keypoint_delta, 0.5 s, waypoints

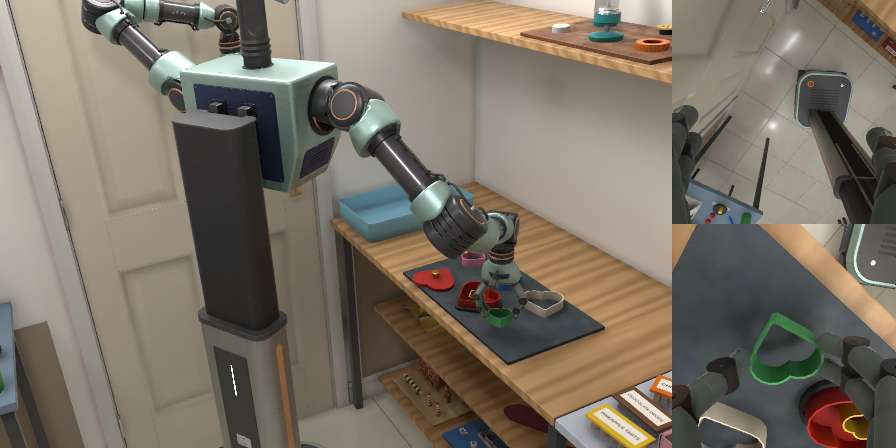R 332 969 1472, 1 100 0, -92 1 40, 51, tips 0 -34 145, 12 34 146, -12 34 147. L -316 528 1936, 0 100 0, 82 0 -57, 126, tips 0 75 145, 12 -74 147, -12 -74 147. Base. Camera 1852, -3 43 90, 100 8 0

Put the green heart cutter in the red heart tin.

R477482587463501481537500522t500509499i500494499m500492499 L500500500 B500500500
